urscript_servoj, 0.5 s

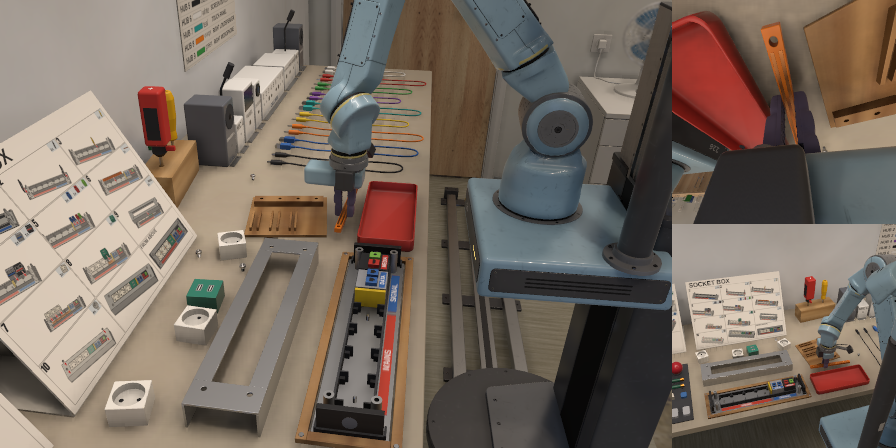R joints 5 33 23 133 -44 24 -39, 420 91 884, 0 0 -100, 100 -9 0, 11. Torso joints 536. Base. Camera 331 1052 1405, 10 -86 -50, -99 -12 1
servoj([0.0796, 0.5760, 0.4056, 2.3130, -0.7754, 0.4180, -0.6874])
rq_move(217)
set_torso([0.536])
set_base([0.000, 0.000, 0.0000])

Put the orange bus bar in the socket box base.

servoj([-0.0234, 0.4833, 0.5673, 2.2194, -0.6594, 0.6540, -0.7007])
rq_move(255)
set_base([0.000, 0.000, 0.0001])
